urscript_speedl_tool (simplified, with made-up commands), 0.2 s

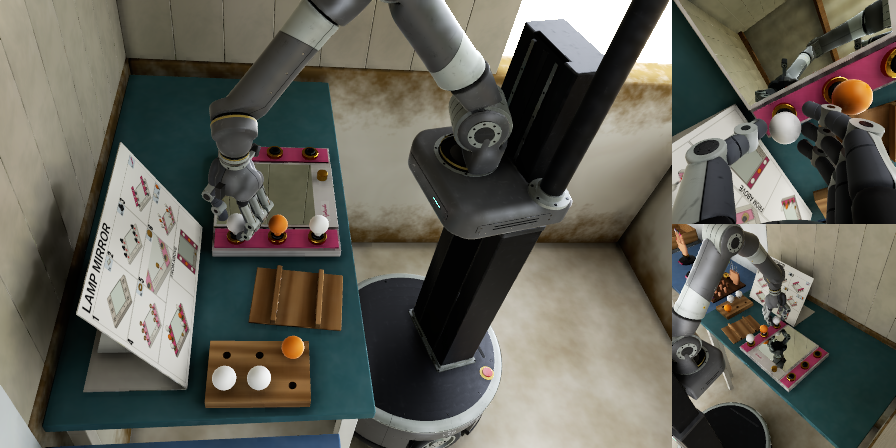R -119 989 908, 0 100 0, 91 0 -42, 45, tips 0 -35 176, 30 32 178, 0 33 178, -30 32 179. Base. Camera 1923, 8 73 68, 99 -11 0

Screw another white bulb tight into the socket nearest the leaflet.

speedl(in_tool([-0.004, 0.001, 0.001, 0.00, -0.01, -1.26]), a=5)
rq_move(209)
set_thumb([0.000, 0.000, 0.000])
set_index([0.000, 0.000, 0.000])
set_middle([0.000, 0.000, -0.005])
set_ring([0.000, 0.000, 0.000])
set_base([0.000, 0.000, 0.00])
